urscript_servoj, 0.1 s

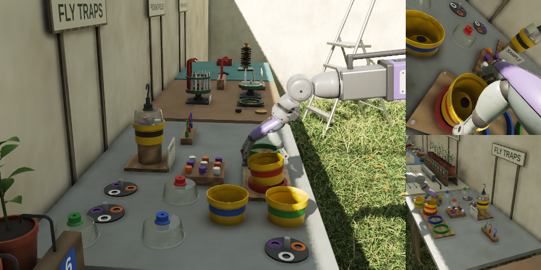R joints 5 83 89 -2 -54 6, 696 -51 86, -13 3 -99, 98 -17 -14, 93, tips 14 -12 121, 21 104 118, 4 102 123, -12 100 120, -29 98 100. Torso joints 673. Base. Camera 833 1066 521, 3 -95 -30, -100 -4 0
servoj([0.0957, 1.4434, 0.089, -0.0384, -0.9375, 0.0993])
rq_move(0)
set_thumb([0.014, -0.012, 0.121])
set_index([0.021, 0.104, 0.118])
set_middle([0.004, 0.102, 0.123])
set_ring([-0.012, 0.100, 0.120])
set_little([-0.029, 0.098, 0.100])
set_torso([0.673])
set_base([0.000, 0.000, 0.0000])

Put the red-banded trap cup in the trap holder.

servoj([0.0941, 1.4104, 0.071, -0.0490, -0.8247, 0.1085])
rq_move(23)
set_thumb([0.012, 0.004, 0.124])
set_index([0.021, 0.100, 0.119])
set_middle([0.005, 0.094, 0.124])
set_ring([-0.012, 0.098, 0.120])
set_little([-0.029, 0.098, 0.101])
set_base([0.000, 0.000, -0.0001])
